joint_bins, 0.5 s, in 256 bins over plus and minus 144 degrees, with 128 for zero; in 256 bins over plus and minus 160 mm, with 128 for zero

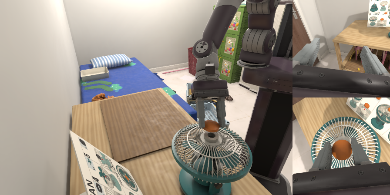R joints 22 16 37 91 80 31 60, 543 -262 248, 59 31 -74, 46 -89 0, 45. L joints 64 46 63 115 -77 -97 119, 318 222 181, 97 -21 -7, -22 -93 -30, 94. Torso joints 768. Base. Camera 983 -205 564, -75 -46 -48, -50 87 -5

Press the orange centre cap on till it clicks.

127 130 130 125 131 127 125 94 128 128 128 128 128 128 128 255 128 128 128 128
